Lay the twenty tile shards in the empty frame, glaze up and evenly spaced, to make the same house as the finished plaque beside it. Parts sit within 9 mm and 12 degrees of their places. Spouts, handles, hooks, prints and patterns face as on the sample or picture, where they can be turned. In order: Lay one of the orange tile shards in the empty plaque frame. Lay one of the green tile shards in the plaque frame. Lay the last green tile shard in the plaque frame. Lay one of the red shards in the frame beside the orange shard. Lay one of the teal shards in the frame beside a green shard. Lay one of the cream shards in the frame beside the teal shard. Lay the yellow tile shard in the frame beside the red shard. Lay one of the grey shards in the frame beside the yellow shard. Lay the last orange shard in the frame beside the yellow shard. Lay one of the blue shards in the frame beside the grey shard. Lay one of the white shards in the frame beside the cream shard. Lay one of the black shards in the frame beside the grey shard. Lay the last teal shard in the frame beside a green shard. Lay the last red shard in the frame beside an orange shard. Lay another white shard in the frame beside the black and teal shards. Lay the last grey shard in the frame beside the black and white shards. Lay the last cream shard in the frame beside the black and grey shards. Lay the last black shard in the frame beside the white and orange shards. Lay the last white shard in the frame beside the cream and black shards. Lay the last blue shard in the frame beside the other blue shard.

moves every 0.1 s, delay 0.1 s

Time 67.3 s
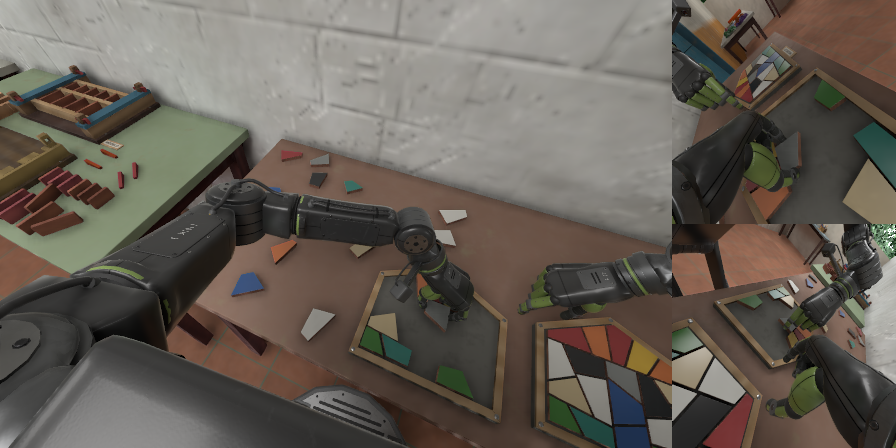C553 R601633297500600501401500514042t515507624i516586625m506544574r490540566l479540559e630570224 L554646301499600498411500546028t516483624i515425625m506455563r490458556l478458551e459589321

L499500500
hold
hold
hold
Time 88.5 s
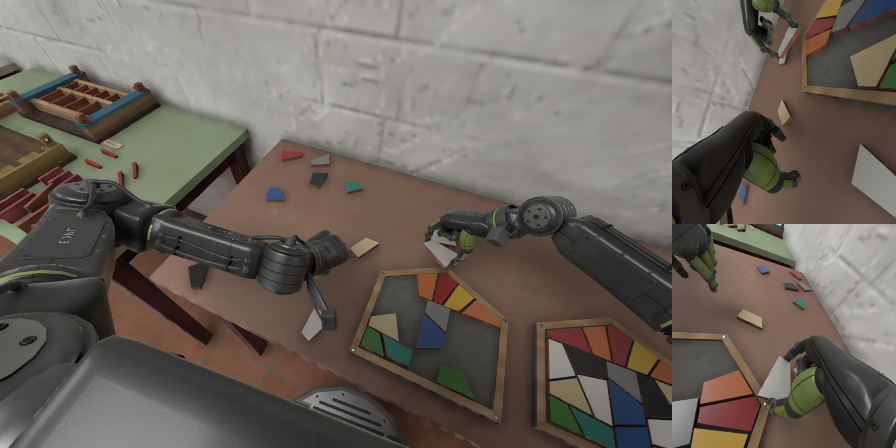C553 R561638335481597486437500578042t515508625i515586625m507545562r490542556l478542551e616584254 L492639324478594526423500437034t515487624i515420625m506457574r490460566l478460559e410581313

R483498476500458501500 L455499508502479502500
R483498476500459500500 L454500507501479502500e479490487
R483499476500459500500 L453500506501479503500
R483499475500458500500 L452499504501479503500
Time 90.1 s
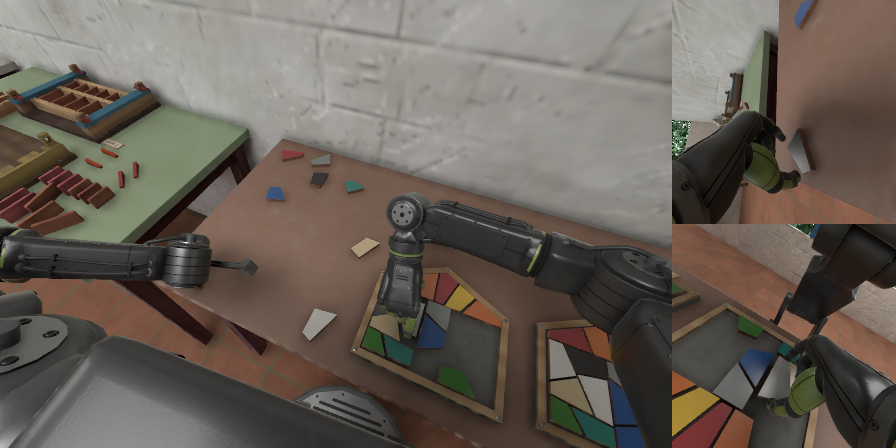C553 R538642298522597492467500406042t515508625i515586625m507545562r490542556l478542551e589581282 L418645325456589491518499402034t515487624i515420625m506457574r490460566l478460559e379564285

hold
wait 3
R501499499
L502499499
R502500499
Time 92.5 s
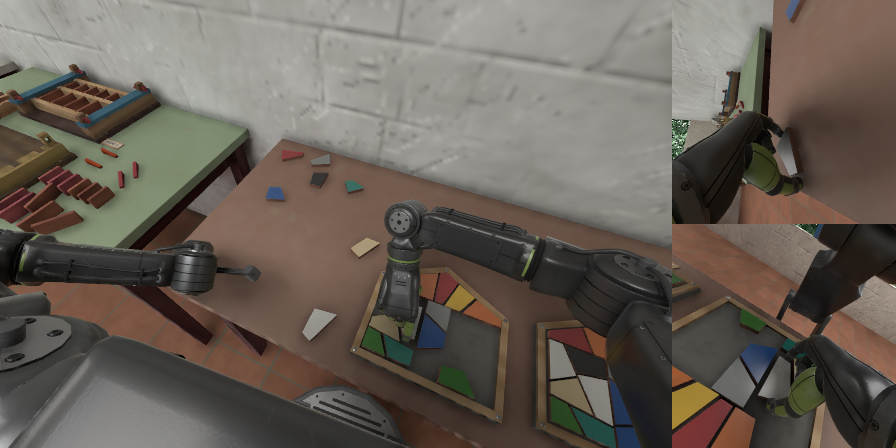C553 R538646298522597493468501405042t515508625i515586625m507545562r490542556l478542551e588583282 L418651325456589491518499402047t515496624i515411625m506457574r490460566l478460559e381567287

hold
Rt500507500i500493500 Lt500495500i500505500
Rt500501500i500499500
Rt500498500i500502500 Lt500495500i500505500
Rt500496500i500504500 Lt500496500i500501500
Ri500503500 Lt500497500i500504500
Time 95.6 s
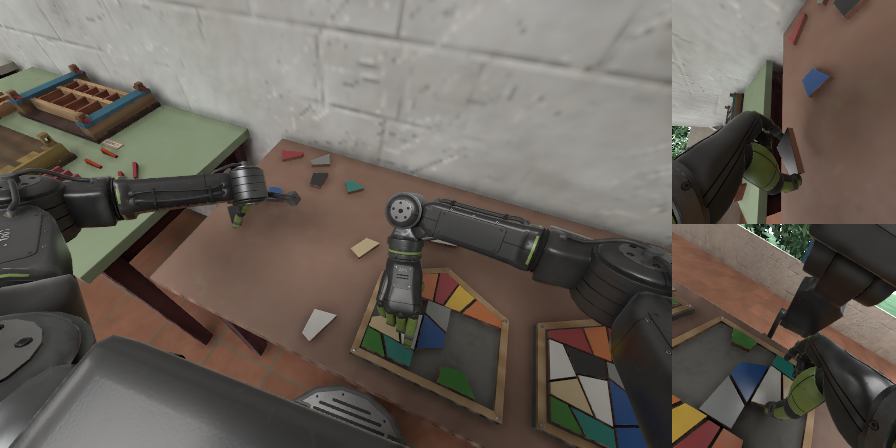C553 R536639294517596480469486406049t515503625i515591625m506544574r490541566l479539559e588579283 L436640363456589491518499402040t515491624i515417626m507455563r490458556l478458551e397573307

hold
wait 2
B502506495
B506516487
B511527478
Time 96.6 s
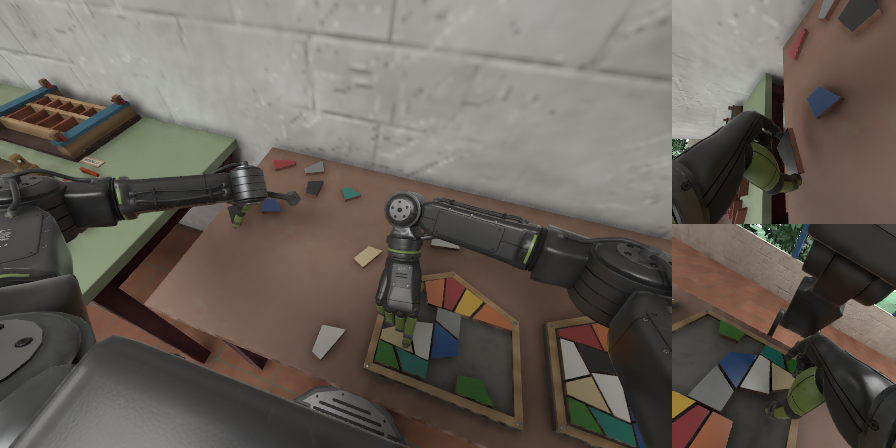C553 R536639295517596479468486406049t515503625i515591625m506544574r490541566l479539559e587579284 L436640364455589491518499402040t515491624i515417626m507455563r490458556l478458551e397573307

B522553456
B521551457
B519546461
B517540466
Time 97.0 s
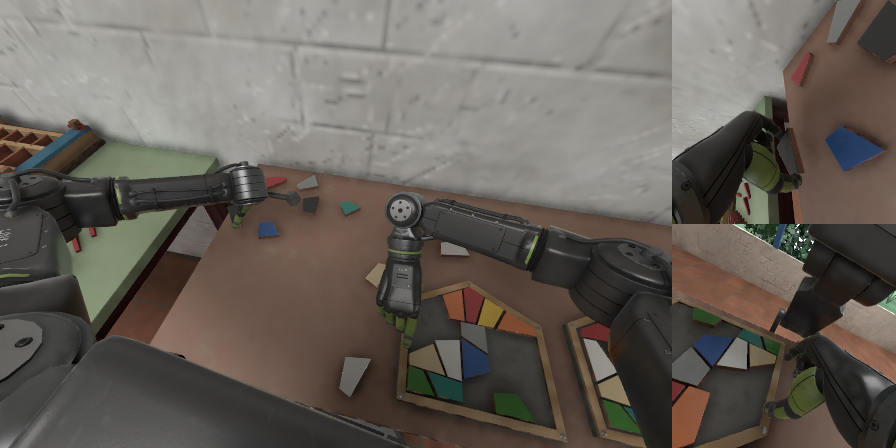C553 R536639294517596479468486406049t515503625i515591625m506544574r490541566l479539559e588579283 L436640363456589491518499402040t515491624i515417626m507455563r490458556l478458551e398573306

B513531474
B508521483
B504510492
hold
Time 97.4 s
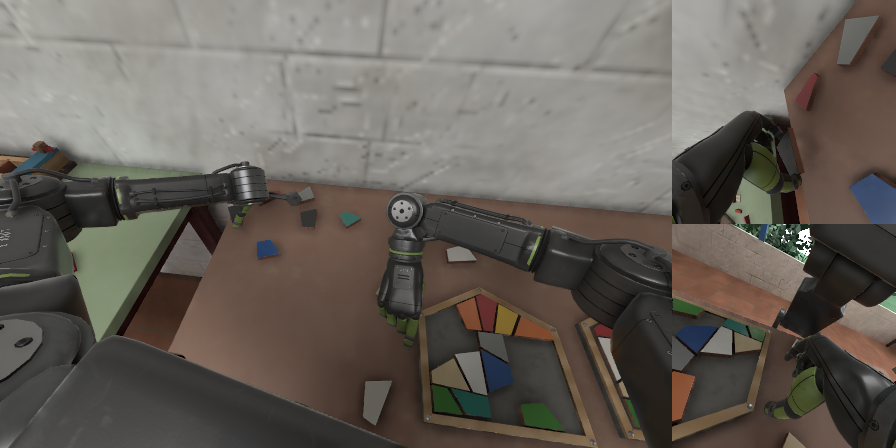C553 R537639293518596479468485406049t515503625i515591625m506544574r490541566l479539559e590579282 L437640363456589491518499402040t515491624i515417626m507455563r490458556l478458551e399573305

hold
hold
hold
hold
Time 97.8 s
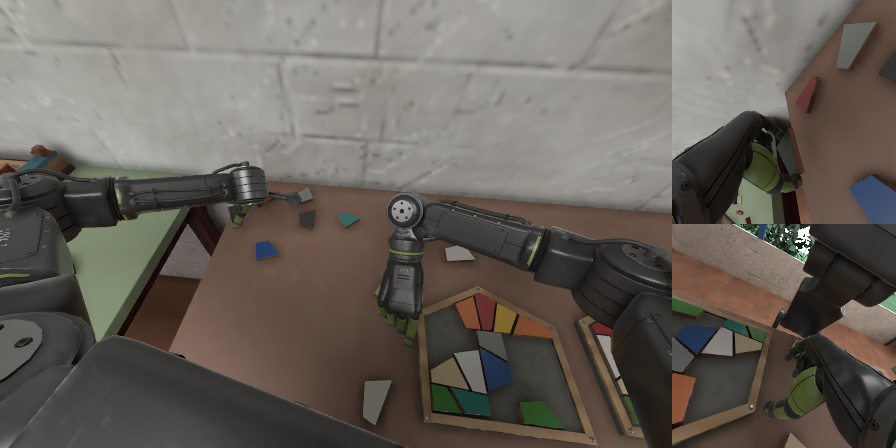C553 R536638294517596480468486406049t515503625i515591625m506544574r490541566l479539559e588579284 L436639363455589491518499402040t515491624i515417626m507455563r490458556l478458551e397573307

hold
hold
hold
hold
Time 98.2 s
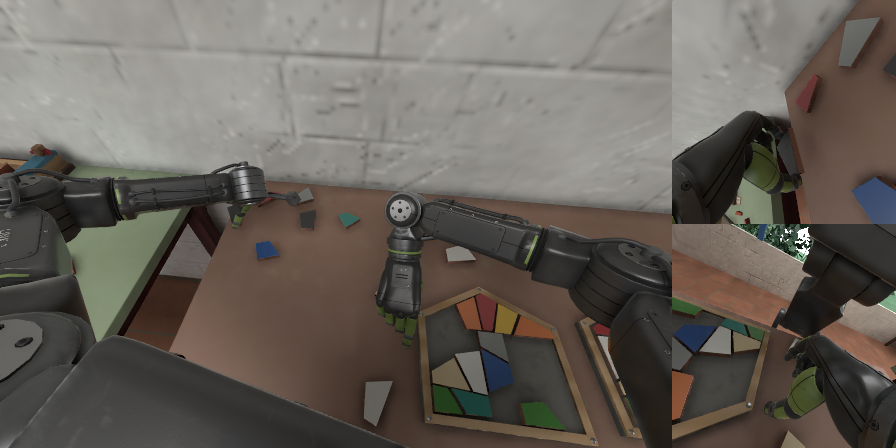C553 R536639294517596479468486406049t515503625i515591625m506544574r490541566l479539559e588579283 L436640363456589491518499402040t515491624i515417626m507455563r490458556l478458551e398573306

R501495499 L507498498500503500500
R502492500500502500500 L515498497500507500500
R509489502501507501500 L528498494500513500500
R518488503502514501500 L541498492500519500500
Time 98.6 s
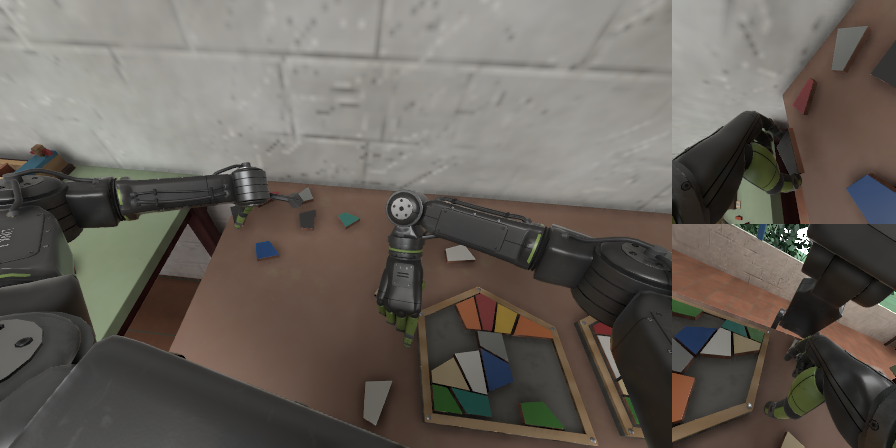C553 R536637294517596479467486407049t515503625i515591625m506544574r490541566l479539559e589578283 L439640363455589493513499401040t515491624i515417626m507455563r490458556l478458551e398573307

R530491506503523501500 L552498489500524500500
R539495510504531502500 L558498486501528500500e518504512
R543498511504535502500 L559498484501529500500
R545499512505537501500e542494459 L558498484500529500500
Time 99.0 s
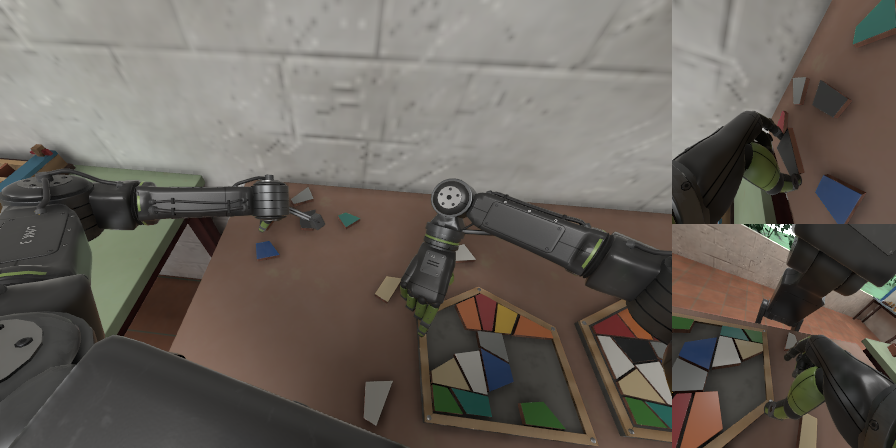C553 R547633298508597479439488421049t515503625i515591625m506544574r490541566l479539559e603576274 L460640360456589509479499402040t515491624i515417626m507455563r490458556l478458551e404576311

R545499512505538501500e538493457 L556499482500529500500
R545498512505538500500e533493456 L555498481500530499500
R545499511505538499500e528493457 L554498480500530499500
R544499511505538498500e523493459 L553499479500529500500
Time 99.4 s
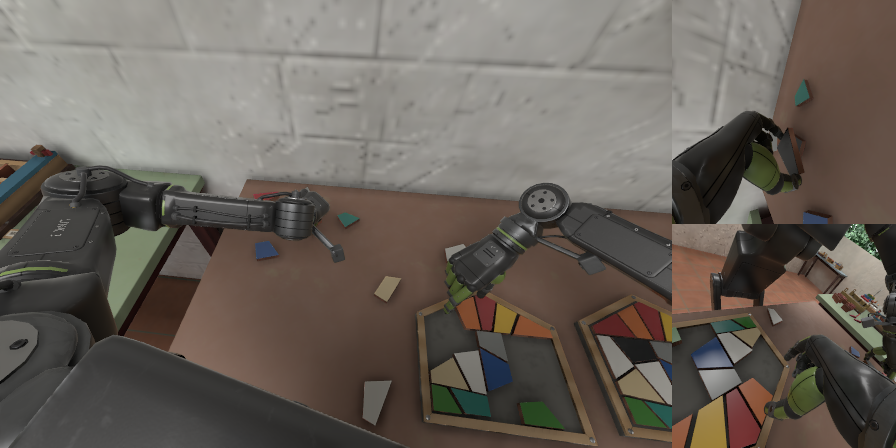C553 R566633304496599485406491466049t515503625i515591625m506544574r490541566l479539559e619573256 L484639353464589527439499421040t515491624i515417626m507455563r490458556l478458551e411578316

R544499512505538497500e518494462 L551499477500529500500
R544499512505537496500e515491463 L550499477500529499500
R543499512504537496500 L549499475500529499500
R542499512503537496500 L547499474500529500500
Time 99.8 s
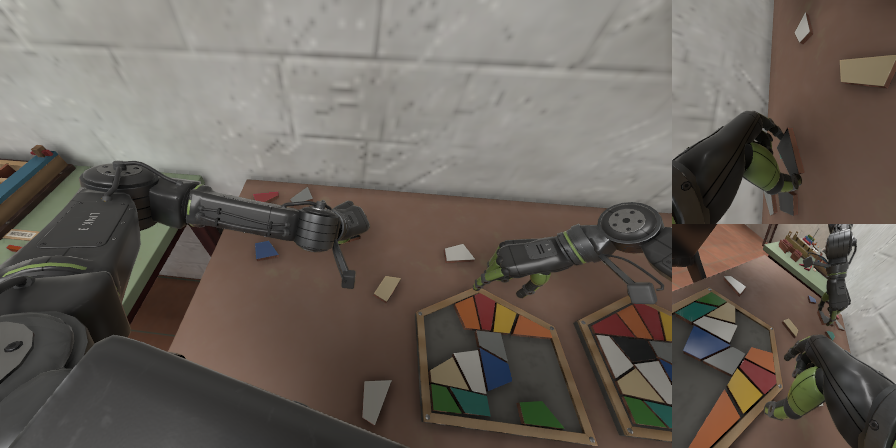C553 R586633310494600495402496522049t515503625i515591625m506544574r490541566l479539559e627570239 L507639345479589540411499454040t515491624i515417626m507455563r490458556l478458551e421578320

R538499511503534496500 L545498474500529500500
R532499509502529496500 L545499472499530499500e528491510
R521499507501520497500 L544499470499530499500e531489510
R512498504501512498500 L543498470500529499500e535485510
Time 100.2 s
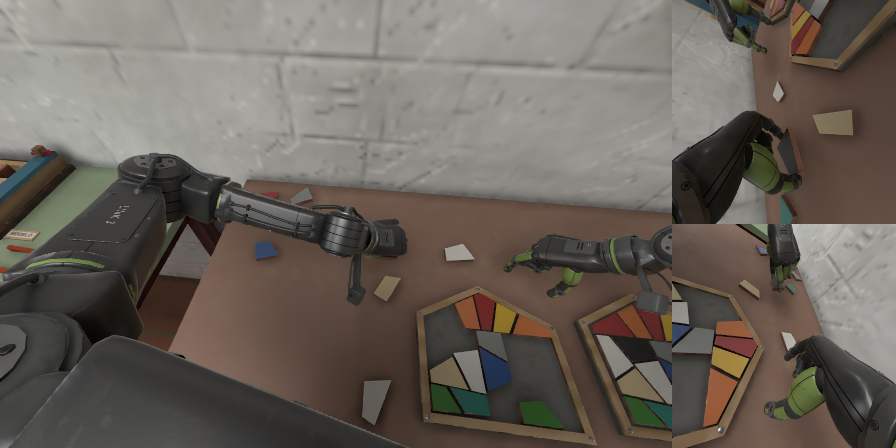C553 R603633315498600500425499566049t515503625i515591625m506544574r490541566l479539559e630567229 L529640333498589545400499497040t515491624i515417626m507455563r490458556l478458551e432577325

R505499501 L541499469500529499500e538485508
R501498500500502499500 L541498467500529500500e542479507
L540499465499529500500
L538499465499528500500
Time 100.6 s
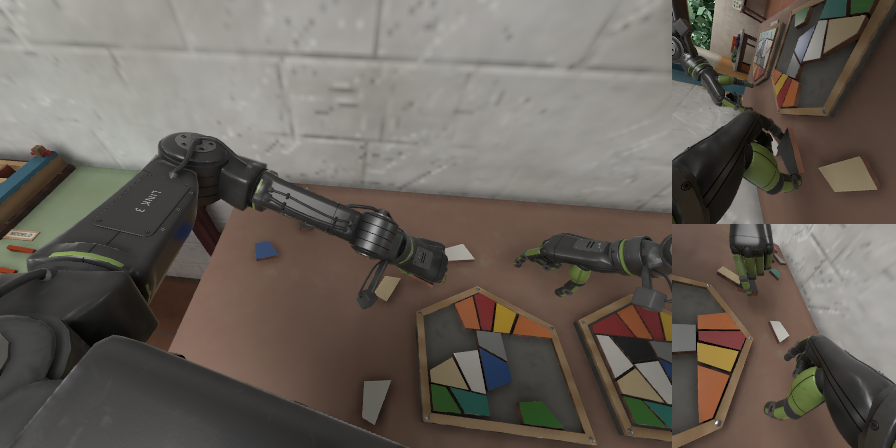C553 R607633316500600501433499575049t515503625i515591625m506544574r490541566l479539559e631566227 L548639319518589542409499540040t515491624i515417626m507455563r490458556l478458551e449570328

R498499499 L530498471500523499500
L522498478500518499500
L517499482500515500500e537475492
L518498481500515500500e523502493
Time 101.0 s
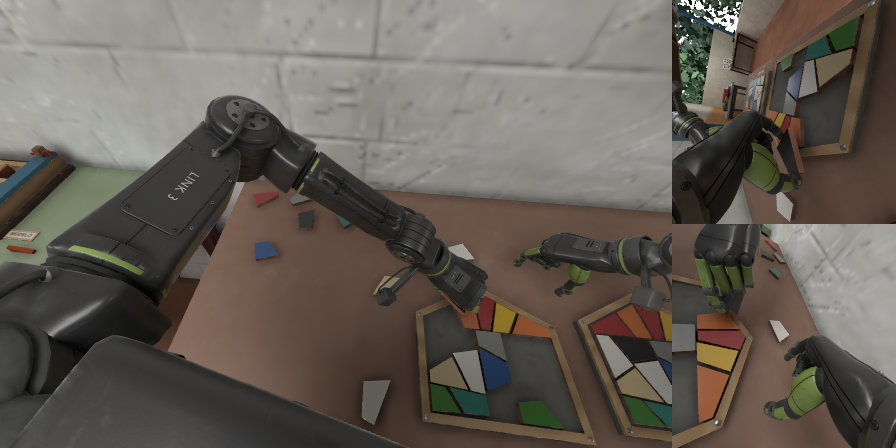C553 R607633316500600501434500575049t515503625i515591625m506544574r490541566l479539559e630566227 L563640307531589532428500570040t515491624i515417626m507455563r490458556l478458551e469556327

L524499472500519500500e512539493
L529499464500524500500e516557487
L531500461500527500500e525556478
L532501460500528499500e535550469
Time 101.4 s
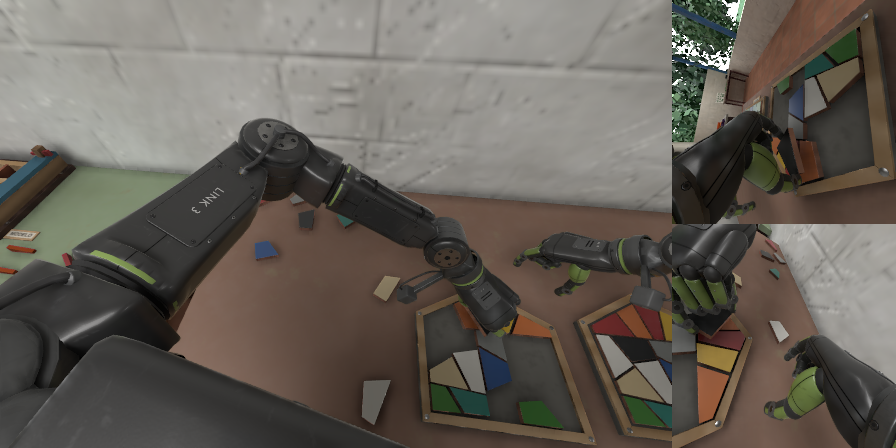C553 R607633317500600501433500575049t515503625i515591625m506544574r490541566l479539559e630566227 L574640295539589523451499587040t515491624i515417626m507455563r490458556l478458551e478567323

L528504463499525499500e536539466
L521506470500520499500e533523469
L512506481501513499500
L505503491501506499500
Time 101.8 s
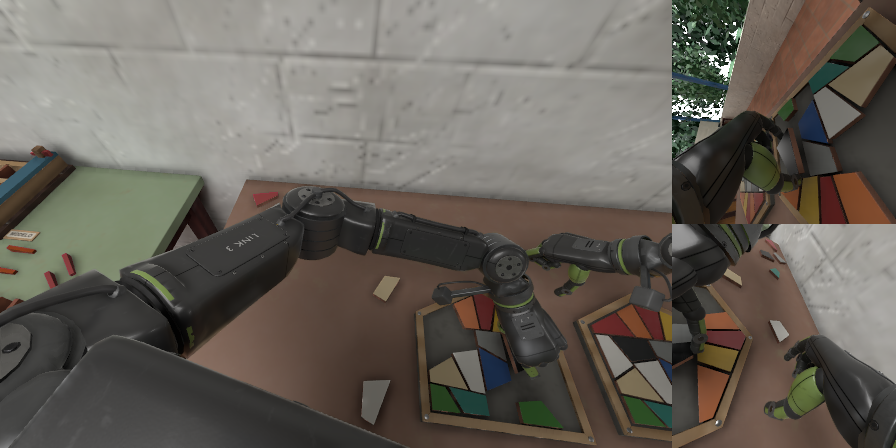C553 R606633316500600501433499575049t515503625i515591625m506544574r490541566l479539559e630566228 L587642280545589506485501599040t515491624i515417626m507455563r490458556l478458551e491584310

L501501497500502500500
L499500499
hold
hold
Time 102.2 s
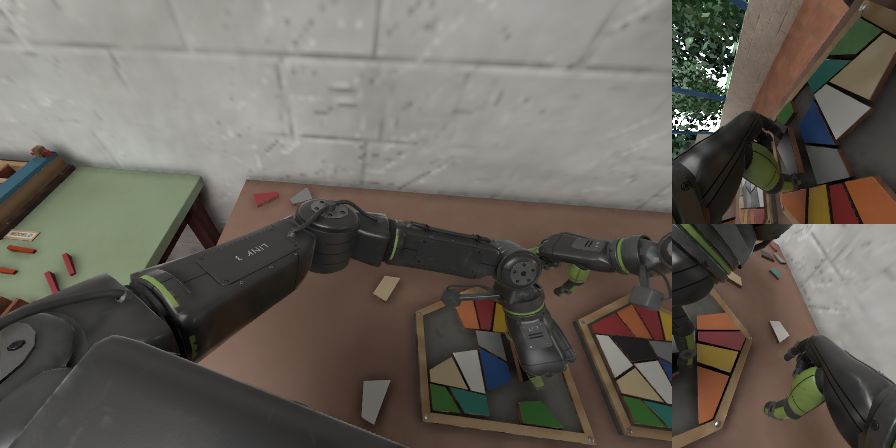C553 R606633317500600501433500575049t515503625i515591625m506544574r490541566l479539559e630566228 L589643277545589503491501600040t515491624i515417626m507455563r490458556l478458551e495585307

hold
hold
R498498499 L497498500
R497498499
hold
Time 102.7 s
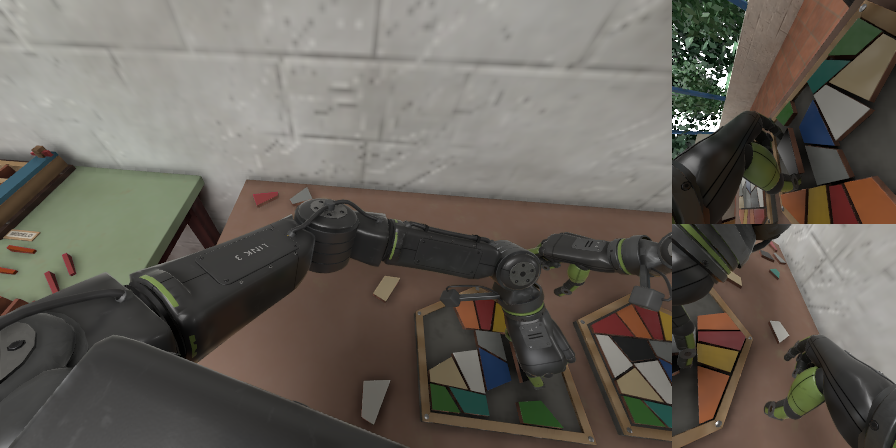C553 R606633317500600501433500575049t515503625i515591625m506544574r490541566l479539559e630566228 L588643277545589504491501600040t515491624i515417626m507455563r490458556l478458551e494585307

L498499499
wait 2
L498501499500500501500
L498504499500500503500
L498506498
